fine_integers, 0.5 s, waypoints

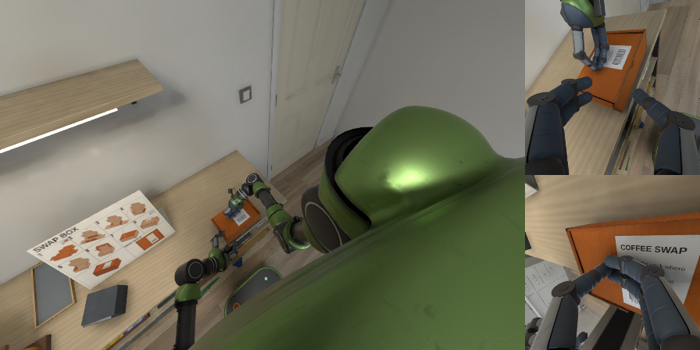R 470 -137 883, 0 53 -85, -2 -85 -53, 0, tips 0 -10 144, 12 -1 143, -12 -1 144. L 351 -60 950, 54 -62 -57, -84 -33 -43, 54, tips 0 36 145, 12 -35 146, -12 -35 146. Base. Camera 85 -46 1778, 44 -36 -82, -64 -77 0
46964,-13722,88346,-25803,267,24,0,0,-959,14417,1152,-138,14302,-1151,-63,14395,35113,-5967,94969,20386,-17260,13762,5441,0,3633,14529,1151,-3519,14642,-1151,-3519,14649,0,0,0

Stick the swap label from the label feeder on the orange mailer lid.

48432,-13601,88002,-25769,275,26,0,0,-860,14381,1151,538,14571,-1152,367,14542,35178,-5982,94942,20390,-17263,13743,5477,0,3631,14524,1151,-3555,14646,-1151,-3555,14653,11,-6,2
